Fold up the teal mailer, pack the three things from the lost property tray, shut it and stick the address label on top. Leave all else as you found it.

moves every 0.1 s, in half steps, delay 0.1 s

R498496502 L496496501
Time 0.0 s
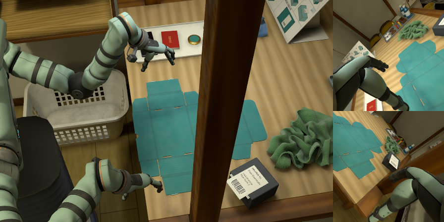C553 R478772385500600500595500531080t513490603i518589604m503590605e420712314 L490747485500600500405500468080t513510603i518411604m503410605e425762478

R496490501e500492502 L496488501e502494516
R496472501500500498500e498474502 L496472501500500498500e500478538
R496456501e497452504 L494456501e498458556
R494450501e497434508 L494448501e496444566
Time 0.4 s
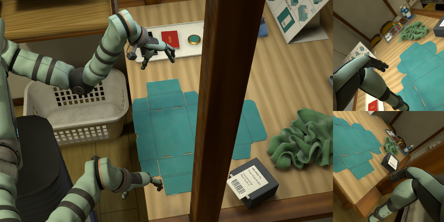C553 R478768385501600500595499531080t513490603i518589604m503590605e419710314 L490743485501600501405501468080t513510603i518411604m503410605e426760482

R494454501e498420516 L496454501e493440578
R498464502e499390534 L497468504e489440589
R502480500e500398540 L499486504e491450592
R500494498500500502500e500444528 L499500506e496470566
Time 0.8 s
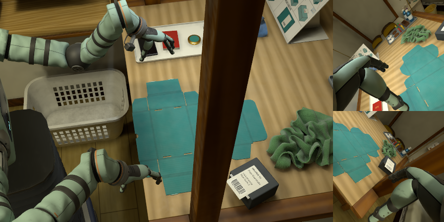C553 R477759385501600500595499532080t513490603i518589604m503590605e418692317 L490734485501600501405501468080t513510603i518411604m503410605e424747497

Re501488510 Le500490528
hold
L498496498
hold
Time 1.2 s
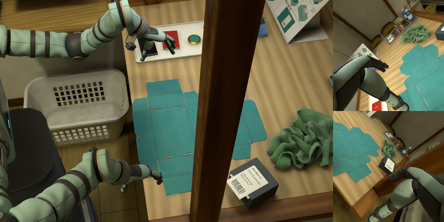C553 R478760385500600500595500532080t513490603i518589604m503590605e418686320 L491735485500600500405500469080t513510603i518411604m503410605e423743505

hold
R497498495498502500500e501508496
R500502486498504500500e498526484 L495496503500500502500
R502508476498504498500e494548469
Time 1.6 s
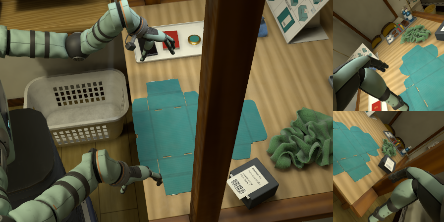C553 R478760384500600500595500531080t513490603i518589604m503590605e418687320 L490735486500600500405500468080t513510603i518411604m503410605e423743506

R501514468498504498500e492566460
R497524467500504500500e492586460
R494532473499502504500e493606463
R488542484497500506500e498622473
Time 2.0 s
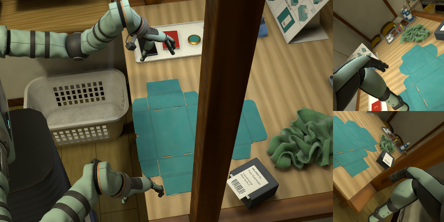C553 R479765377500600500596500528080t513490603i518589604m503590605e416702311 L490735485499600500405500469080t513510603i518411604m503410605e424743505

R484552500497496506500e500638488
R483556518497490508500e507652505
R480556538497486508500e513654524
R478552555499482508500e517650547
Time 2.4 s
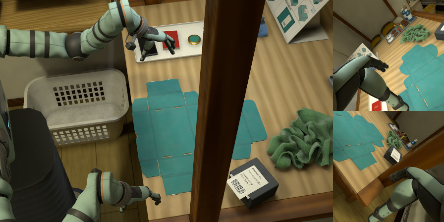C553 R476778378494600498594506533080t513490603i518589604m503590605e416732308 L490735485500600500405500469080t513510603i518411604m503410605e423743505

R476542567499476506500e517638563
R475532575499474504500e517622575
R476522577498474502500e520602582
R477512573498476502500e519580580
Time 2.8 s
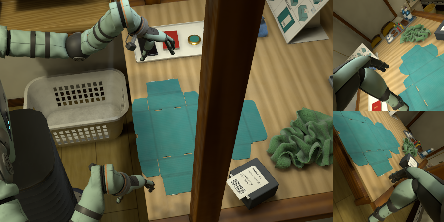C553 R471787393491599496587510549080t513490603i518589604m503590605e419762321 L490735485500600500405500469080t513510603i518411604m503410605e424743505

R480506564500480500500e512560569
R485500548500484498500e508542554
R489498531500490498500e505526535
R494496515500496500500e503512519
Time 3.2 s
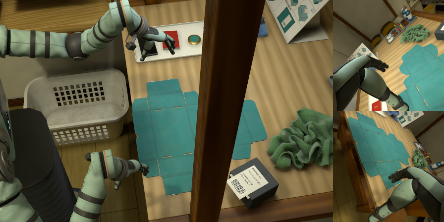C553 R467789406492599494579511561080t513490603i518589604m503590605e422776335 L490735485499600500405500469080t513510603i518411604m503410605e424743505

R495496503500498500500e501504506
hold
hold
hold
hold
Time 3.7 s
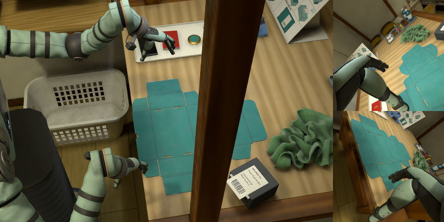C553 R467789407492599494578510562080t513490603i518589604m503590605e422777338 L490735485500600500405500469080t513510603i518411604m503410605e424743505

hold
R496494501
hold
hold
R498496502
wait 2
B506505496
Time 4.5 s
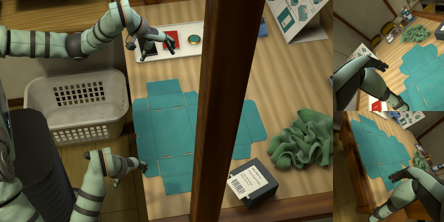C553 R467788407492599494578510562080t513490603i518589604m503590605e423777337 L490735485500600500405500469080t513510603i518411604m503410605e424743505

B515514490
B525524484
L504504515498500500500 B534531479
B540536475
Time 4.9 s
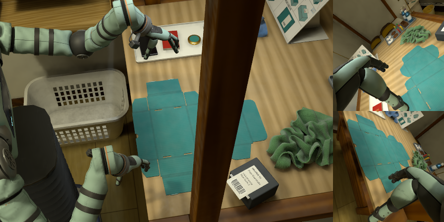C553 R471788411492600494580510559080t513490603i518589604m503590605e426777347 L497734489500600501404500472080t513510603i518411604m503410605e434743515

B543540472
B544540472
B541537474
B535532477
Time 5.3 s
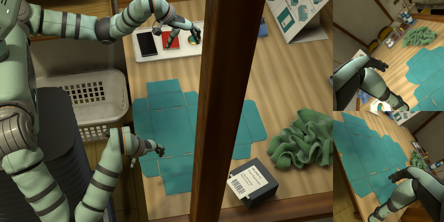C553 R481788424491599494584511553080t513490603i518589604m503590605e429777359 L513735500500600500402500479080t513510603i518411604m503410605e448743526

B528526482
B518517489
B507507495
hold
